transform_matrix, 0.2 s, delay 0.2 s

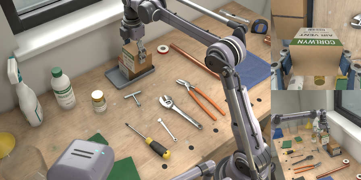R 549 16 1048, -1 0 -100, -100 -5 1, 74. Camera -151 469 1768, 57 -36 -74, -58 -82 -4
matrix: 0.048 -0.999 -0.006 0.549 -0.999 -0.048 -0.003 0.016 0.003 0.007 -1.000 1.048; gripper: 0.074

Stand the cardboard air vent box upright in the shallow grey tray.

matrix: 0.009 -1.000 -0.002 0.612 -1.000 -0.009 0.001 0.058 -0.001 0.002 -1.000 1.046; gripper: 0.071
